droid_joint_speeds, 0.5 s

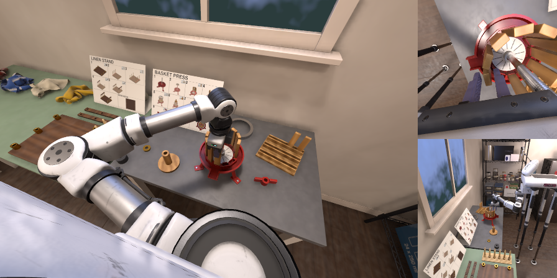R joints -84 92 83 132 84 94 41, 577 106 208, 0 -1 -100, 100 0 0, 26. Torso joints 686. Base. Camera 242 25 693, 60 21 -77, 33 -94 0

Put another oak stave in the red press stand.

[0.44, 0.13, -0.09, -0.25, -0.13, 0.02, -0.13, 0.73, 0.000, 0.000, 0.000, 0.000]
